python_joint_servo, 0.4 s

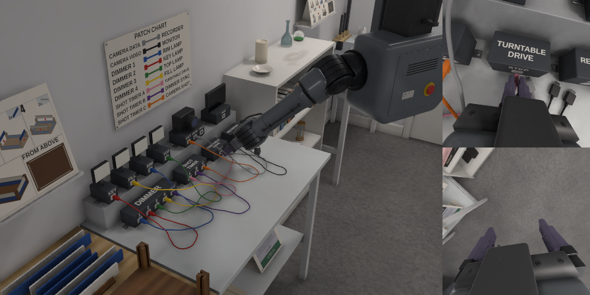R joints 83 69 -102 88 -71 -2 109, 445 -491 175, 0 0 -100, 0 -100 0, 94. L joints 30 41 -63 82 -5 -59 95, 574 333 35, 58 33 -74, 50 -86 0, 10. Torso joints 538. Base. Camera -1007 1194 1126, 76 -40 -51, -47 -88 0
right.servo_j([1.449, 1.208, -1.787, 1.539, -1.240, -0.033, 1.902])
right.gripper.move(0.094)
left.servo_j([0.515, 0.721, -1.091, 1.429, -0.088, -1.031, 1.659])
left.gripper.move(0.010)
torso.move(0.538)
base.move(0.000, 0.000, 0.000)

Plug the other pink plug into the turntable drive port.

right.servo_j([1.449, 1.203, -1.786, 1.536, -1.239, -0.032, 1.904])
left.servo_j([0.529, 0.719, -1.095, 1.406, -0.072, -1.025, 1.647])
left.gripper.move(0.000)
